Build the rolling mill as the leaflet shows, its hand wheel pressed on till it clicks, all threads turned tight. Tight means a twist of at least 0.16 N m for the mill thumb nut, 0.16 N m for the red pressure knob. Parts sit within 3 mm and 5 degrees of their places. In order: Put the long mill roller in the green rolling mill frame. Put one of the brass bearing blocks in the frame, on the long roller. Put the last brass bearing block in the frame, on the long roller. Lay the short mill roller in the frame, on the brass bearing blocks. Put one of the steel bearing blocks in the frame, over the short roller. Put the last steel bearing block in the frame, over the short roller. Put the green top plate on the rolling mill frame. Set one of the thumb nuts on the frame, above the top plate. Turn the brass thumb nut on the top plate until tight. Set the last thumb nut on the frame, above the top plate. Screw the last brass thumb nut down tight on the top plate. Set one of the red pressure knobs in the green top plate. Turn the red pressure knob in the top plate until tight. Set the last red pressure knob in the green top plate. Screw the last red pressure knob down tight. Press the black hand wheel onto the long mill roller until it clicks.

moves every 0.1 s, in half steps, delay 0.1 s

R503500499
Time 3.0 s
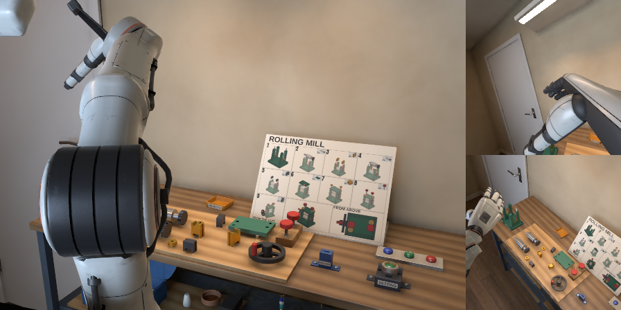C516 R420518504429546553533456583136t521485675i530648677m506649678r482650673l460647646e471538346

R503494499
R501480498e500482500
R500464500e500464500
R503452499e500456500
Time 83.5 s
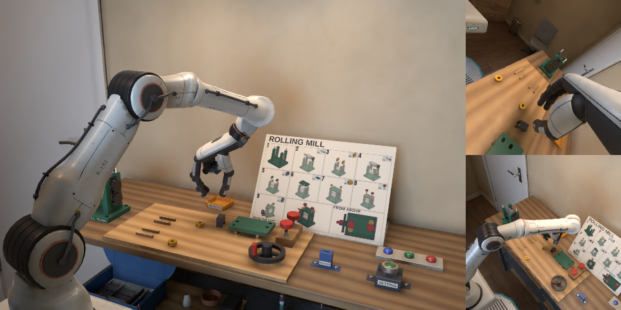C516 R488620565502599511404499527036t521538677i533595678m509595678r486557594l469555584e452534479

R512530497
R503514499
hold
hold
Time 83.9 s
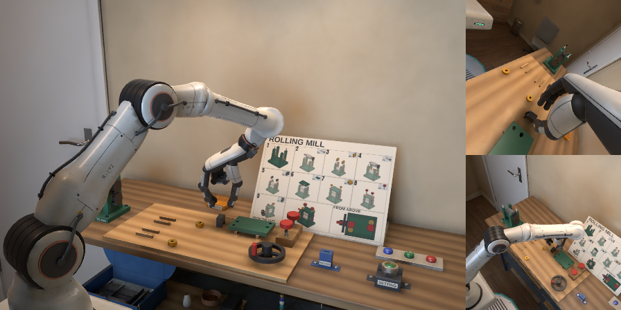C516 R493627563502600509404499527036t521538677i533595678m509595678r486557594l469555584e456538481

hold
hold
hold
R496500498
R496500500
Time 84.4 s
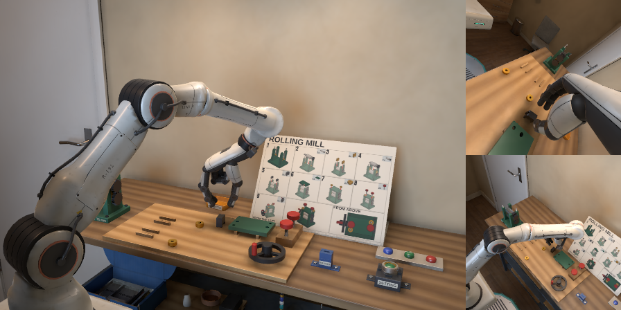C516 R493627563502600509404500527036t521538677i533595678m509595678r486557594l469555584e455538481

hold
hold
hold
R496514500
R496532500
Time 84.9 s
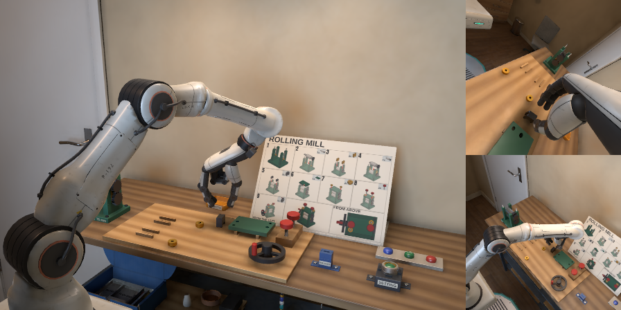C516 R492627564502600509404500527036t521538677i533595678m509595678r486557594l469555584e455538481

R496546500
R498546499t500504500i500496500m500497500
R496538498t500506500i500494500m500495500
R496524498t500502500i500498500m500499500
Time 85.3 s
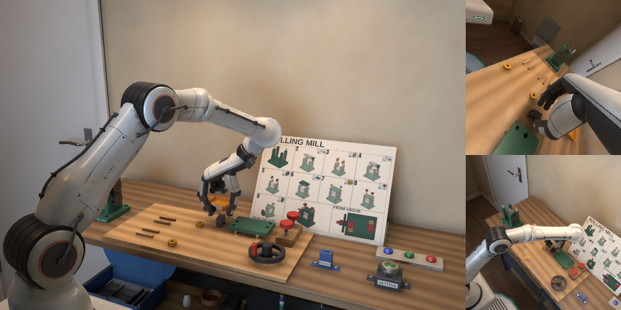C516 R492636564502600509404500527035t521538677i533594678m509595678r486557594l469555584e456540483

R499510497t500510498i500495499m500495499r500500499l501500499
Rt500501500i500499500m500498500r499500500l501500500
Rt500509498i500494499m500495499r500501499l501500499
Rt501513496i499492498m500494497r500500496l500501497
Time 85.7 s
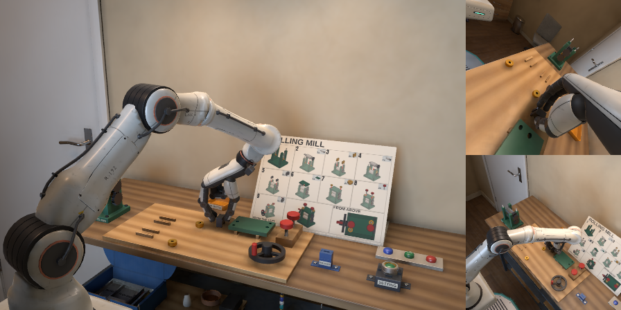C516 R492640564502600509404500527022t522546676i533589678m509590678r486557593l470555584e457541483

Rt502526491i498486496m499488495l501500496
Rt504531487i498484494m499485493r500500496l501501496
Rt504529488m499486494r500500496l501501497
Ri498483494m500486494r500500496l501501497
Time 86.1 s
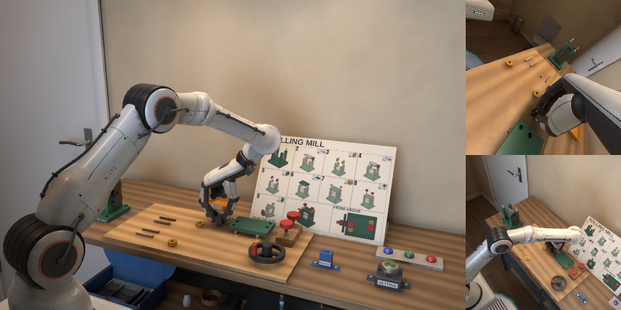C516 R492640564502600509404500527013t521551675i533585677m508586676r486557589l470556580e457541483

Rr500501496l500501497
Rr500501496l500501497
Rt503529489r499501496l500501497
hold
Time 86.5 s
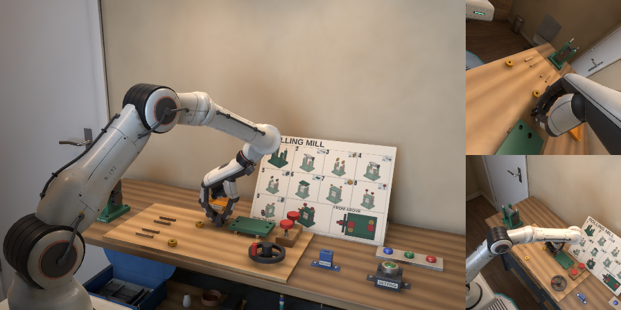C516 R492640564502600509404500527013t522552674i534585677m510586676r486558584l470558576e457541483

R498496499i496484494r499501497l500501497
R498484499
R498466499
R494442499t504529488r500502499
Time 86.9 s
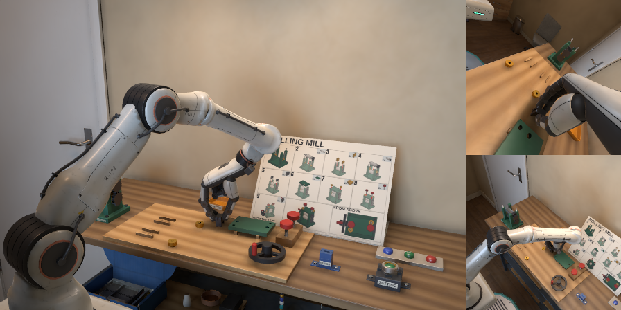C516 R491639564502600509404500527013t522551675i533585677m510586676r486558581l469559573e457540483

R485426499503502499500
R458422500510504494500
R432426498518504491500r499502499
R414434499528506489500
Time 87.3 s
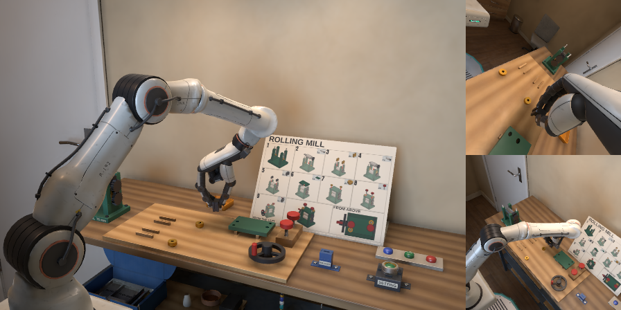C516 R488625565505599512404501529013t522551675i533585677m509586676r486560580l469559572e451533478

R410444499532506489500
R405448499530506492500
R401446503525506499500
R399442507513506506500
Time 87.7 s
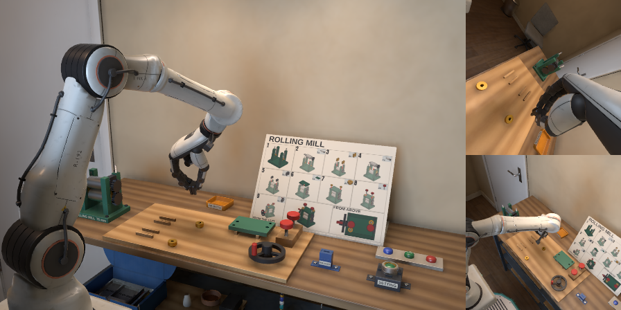C516 R468612566514593533406502533013t522551675i533585677m509586676r485561579l469559572e432518461

R397438511498504514500
R398438513482504520500
R404440516471504524500
R410446517468504520500
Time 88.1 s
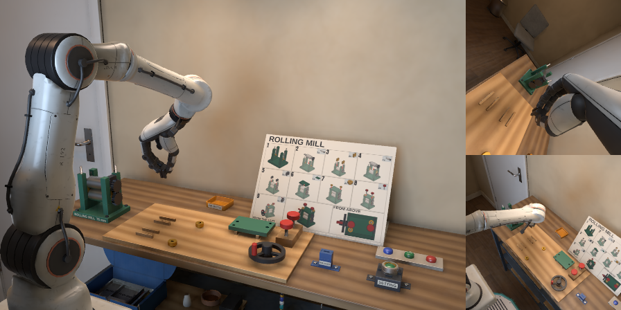C516 R446599569508594532408496538013t522551675i533585677m509586676r485561579l469559572e422514454

R418454514473504516500
R429468510481504513500
R444488506489502508500
R462506501
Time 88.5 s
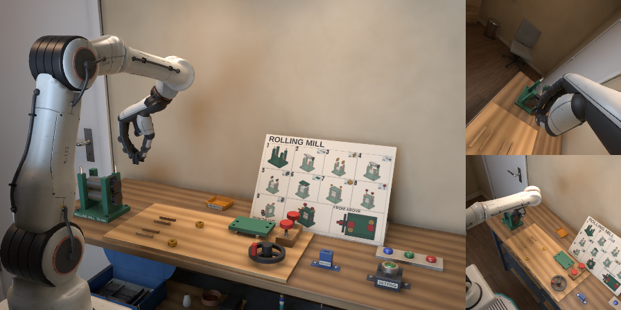C516 R427590571498599512410493542013t522551675i533585677m509586676r485561579l469559572e422515460

R479516499
R495516497
hold
hold
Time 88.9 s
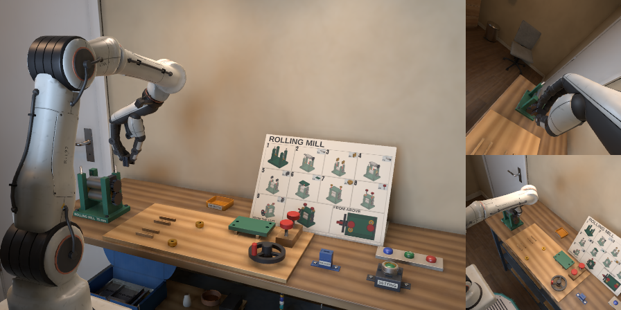C516 R421593571496599510410492542013t522551675i533585677m509586676r485561579l469559572e421515460

hold
R499498497
hold
B500503500
B502513500
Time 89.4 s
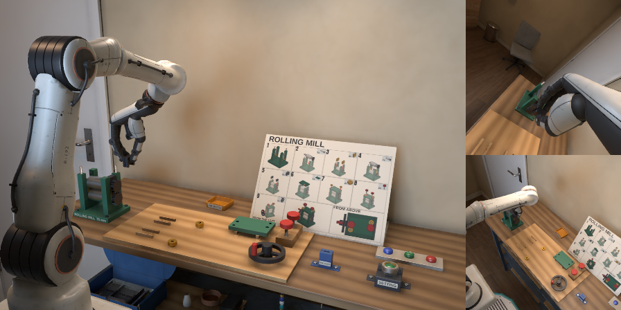C516 R421593572496599510410492542013t522551675i533585677m509586676r485561579l469559572e421515460

B504527500
B506541499
B507551499
B507557499
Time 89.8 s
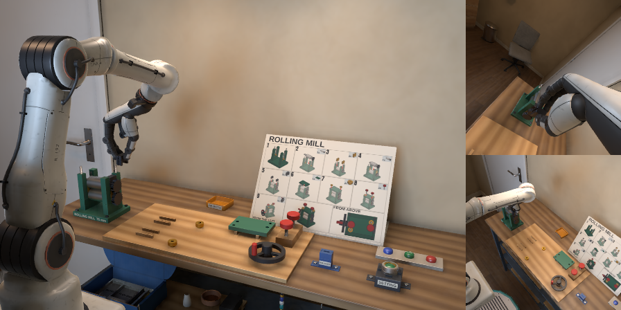C516 R413593577495599511410491542013t522551675i533585677m509586676r485561579l469559572e412515466

B508559499
B508556499
B507550500
B505542500
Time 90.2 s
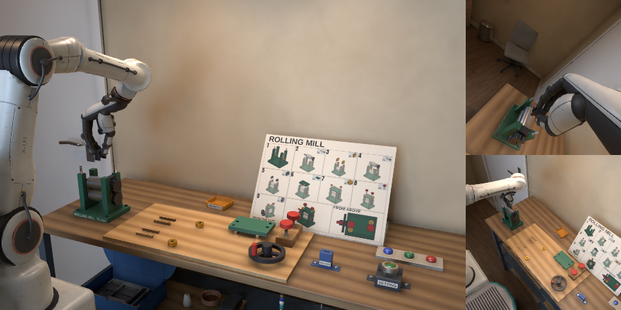C516 R391593591496599510410492543013t522551675i533585677m509586676r485561579l469559572e391515480

B504531500
B502516500
hold
hold
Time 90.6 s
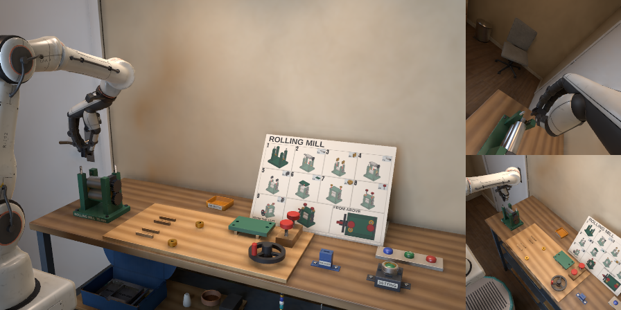C516 R379593599497599510410493543013t522551675i533585677m509586676r485561579l469559572e379515487

hold
hold
hold
hold
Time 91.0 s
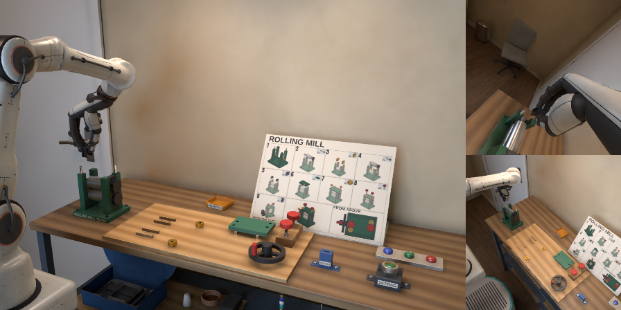C516 R380593599496599510410492543013t522551675i533585677m509586676r485561579l469559572e379515487

hold
R494508499i498483494m498487495
R486522502498498499500
R488532501
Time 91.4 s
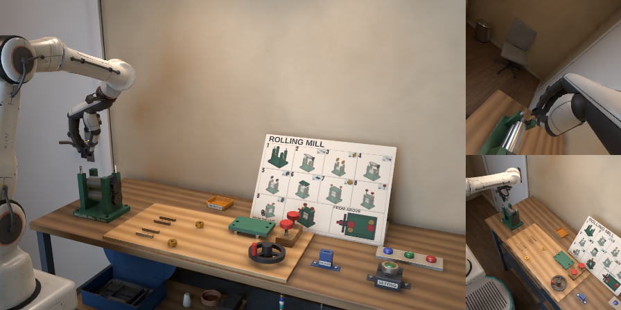C516 R379595599496599510410492542013t522551675i533585677m509586676r485561579l469559572e379515487

R496538500
R499540497
R501538498
R502528496
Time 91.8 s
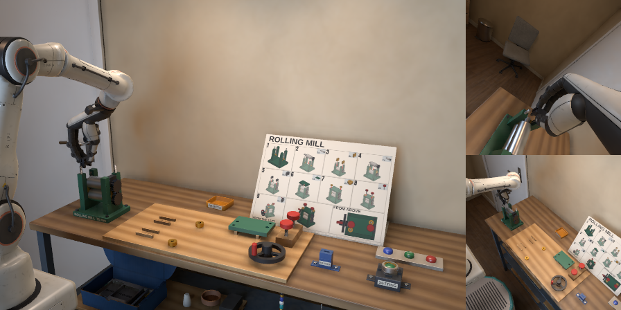C516 R377604600496600509409493542013t522551675i534585677m508586677r485561579l469559572e379516490

R500518496
R499508497
R501502498
hold
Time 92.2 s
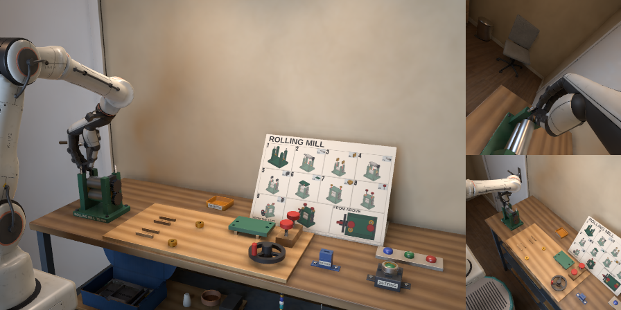C516 R377608600496599509409493542013t522551675i534585677m508586677r485561579l469559572e380516491

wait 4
R503496495
hold
hold
hold
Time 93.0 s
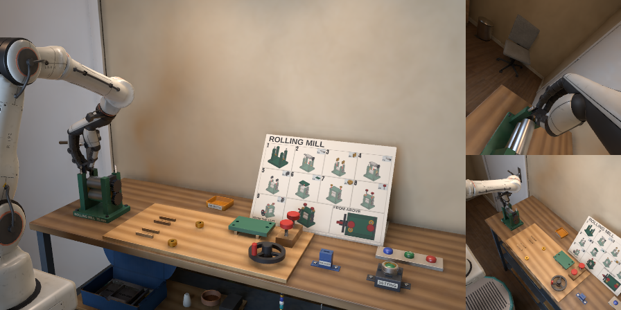C516 R378608599496599509409493542013t522551675i534585677m508586677r485561579l469559572e380516491

R502496496501500498500
R505496494
R505496494501502498500
hold
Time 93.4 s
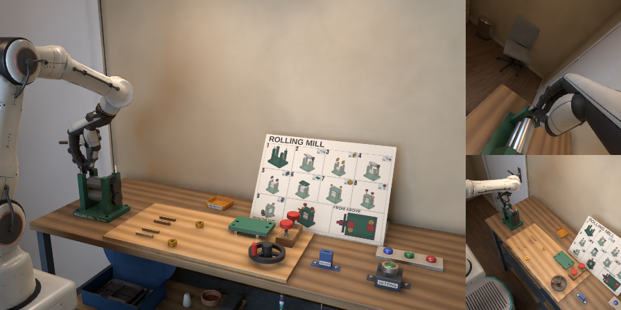C516 R378608599497599510409493542013t522551675i534585677m508586677r485561579l469559572e380516490

hold
R502500496
R504502495
R504504495
R502504496
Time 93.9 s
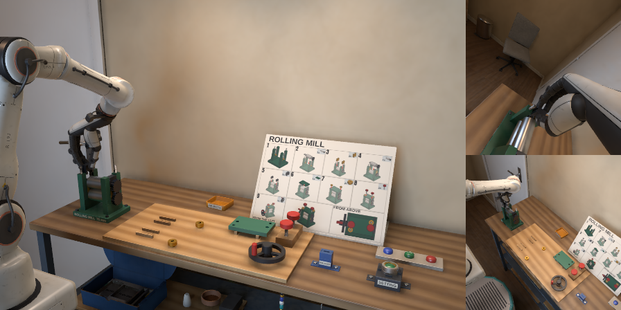C516 R379608599498599510410494543013t522551675i534585677m508586677r485561579l469559572e380516490

R499506497t503528488i497483493
R496506498
R496506500
R496506500
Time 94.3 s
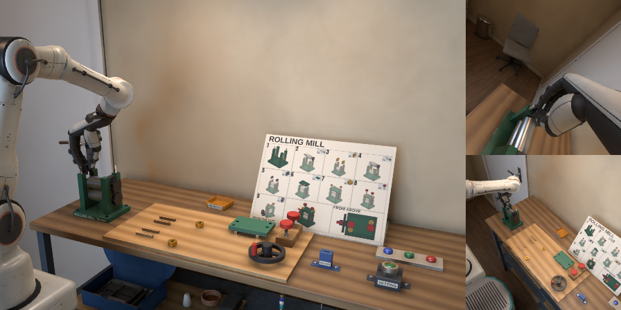C516 R379608599498599510410494543013t521551675i533584677m508586677r485561579l469559572e379516490

R499510497
R502512496
hold
hold
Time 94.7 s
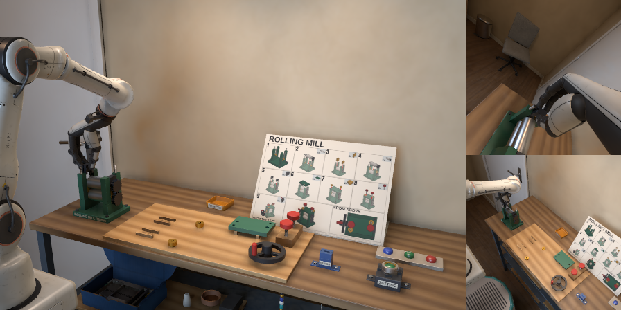C516 R378609599498599510410493543013t521551674i533584677m508586677r485561579l469559572e379516490

hold
R502504496
R502498496
R502494496
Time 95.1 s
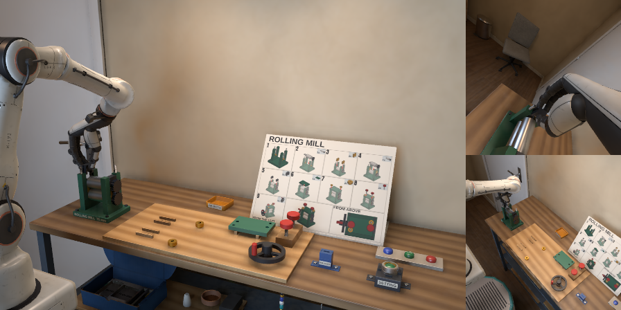C516 R378608599497599510410493543013t521551674i533584677m508586677r485561579l469559572e380516490

R502492496501500498500
R502492496
R502492496
hold
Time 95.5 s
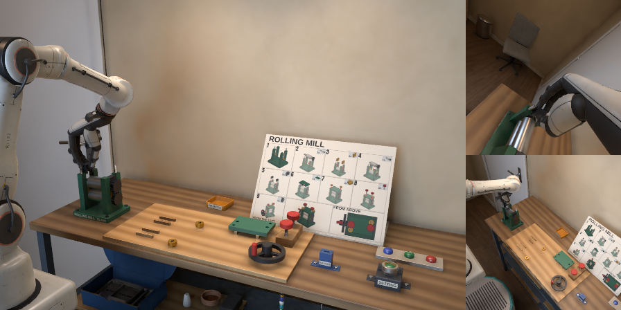C516 R379608599498599510410494543013t521551675i533584677m508586677r485561579l469559572e379516490

hold
R499498497
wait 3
R499500497503502499500
R497502496504504500500
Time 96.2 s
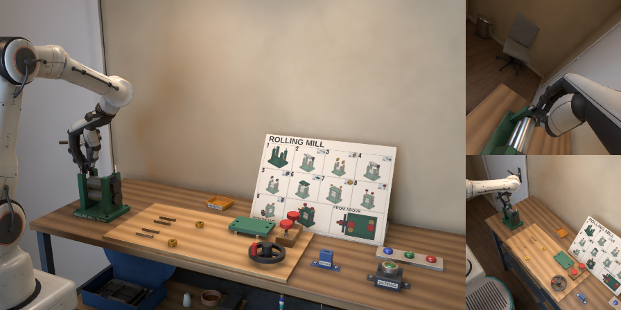C516 R379607599498599510410494543013t521551675i533584677m508586677r485561579l469559572e379516489

R498504495
R502506496
R499504497
R496500498
